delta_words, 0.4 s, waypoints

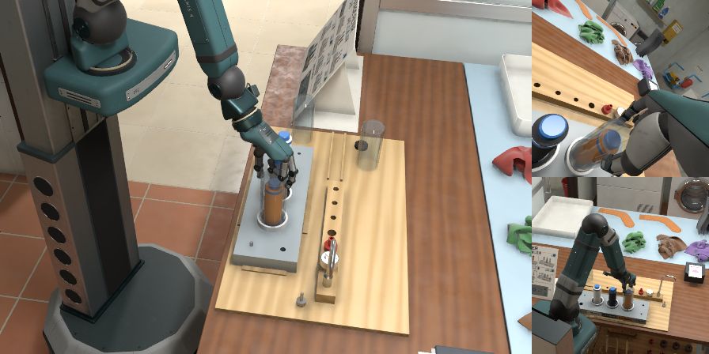R 42 917 1036, 0 100 0, 83 0 -56, 32, tips 12 16 125, 18 81 125, 6 45 69. Base. Camera 1096, 2 66 75, 100 -3 0

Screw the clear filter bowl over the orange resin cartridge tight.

R up 1 tipaway 0 open 6t506495500i494505500m500500499 B500500500
